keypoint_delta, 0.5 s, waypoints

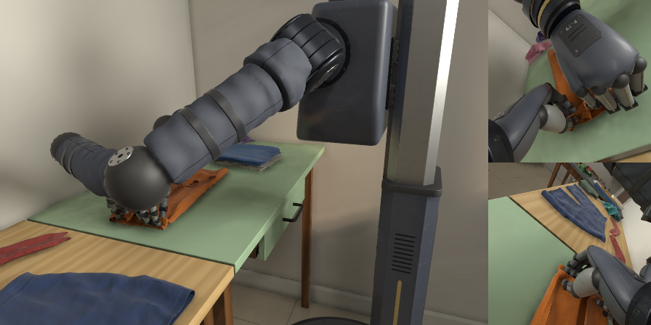R -220 384 765, 0 100 0, -32 0 -95, 11, tips 15 34 124, 21 61 125, 4 59 125, -12 59 121, -28 57 109. L -324 383 804, 0 100 1, -33 1 -95, 5, tips 15 -35 125, 21 -54 126, 4 -56 126, -13 -53 122, -28 -56 110. Base. Camera 1201, -1 31 95, 100 4 0

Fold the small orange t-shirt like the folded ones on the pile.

R500504503498500491505500512t500507500i500495501m500493501r500492500l500492500 L500504502502500504499500494t501489496i500509497m500507498r500506500l500507500 B500500500
